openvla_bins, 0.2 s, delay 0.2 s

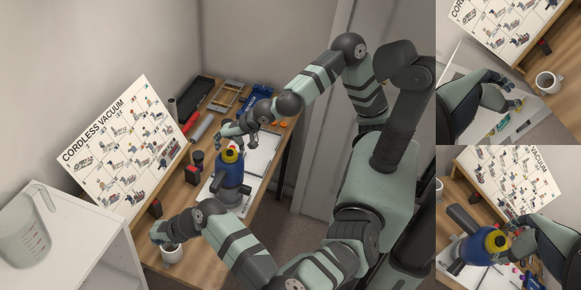R 36 14 1151, 0 70 71, -91 -29 29, 64, tips 13 1 104, 20 77 105, 5 77 105, -8 34 55. L -135 260 996, 1 70 72, 91 28 -30, 26, tips 13 -20 105, 20 -58 106, 6 -58 105, -9 -34 55. Base. Camera 1092, 0 -70 -71

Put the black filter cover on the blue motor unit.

128 128 128 128 128 128 202 128 128 128 128 128 128 128 128 128 128 128 128 128 128 128 128 128 128 82 128 128 128 128 128 128 128 128 128 128 128 128 128 128 128
